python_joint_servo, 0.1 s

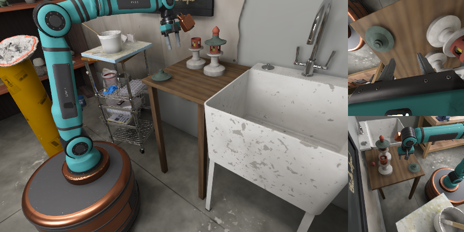R joints 4 6 89 -12 84 86, 719 -100 1002, 0 -22 -98, 100 2 0, 58. Camera -43 -983 1326, 52 64 -57, 74 -67 -7
arm.servo_j([0.078, 0.103, 1.556, -0.218, 1.462, 1.493])
arm.gripper.move(0.058)

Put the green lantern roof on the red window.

arm.servo_j([0.122, 0.015, 1.727, -0.089, 1.376, 1.312])
